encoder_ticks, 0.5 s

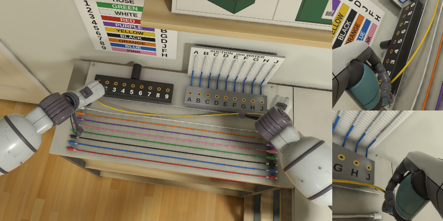R joints 133 49 -101 93 53 -80 67, 882 -350 72, -6 -23 -97, 93 -38 3, 0, tips 24 51 134, 27 67 136, 9 56 80. L joints 134 62 -104 99 69 -42 4, 864 346 71, 28 23 -93, -78 61 -8, 0, tips 24 -47 134, 28 -63 136, 9 -56 78. Torso joints 292. Base. Camera 478 -9 1094, 34 6 -94, 16 -99 -1
3557,2607,896,3105,2656,1137,2810,0,24,51,134,27,67,136,9,56,80,3576,2752,862,3178,2838,1576,2099,0,24,-47,134,28,-63,136,9,-56,78,292,0,0,2048

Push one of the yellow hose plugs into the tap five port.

3555,2646,985,3083,2804,1263,2760,0,26,64,126,30,54,128,9,56,81,3577,2720,922,3090,3088,1569,2100,1,28,-70,120,33,-42,120,9,-56,78,291,0,0,2048
